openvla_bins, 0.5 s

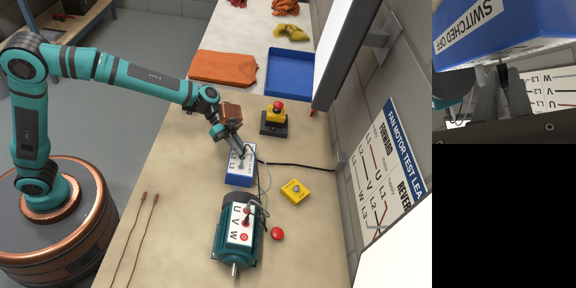R 88 24 994, 56 82 -13, 76 -45 47, 12. Camera 837, 6 -67 -74

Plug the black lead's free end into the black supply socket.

127 132 133 128 128 128 0
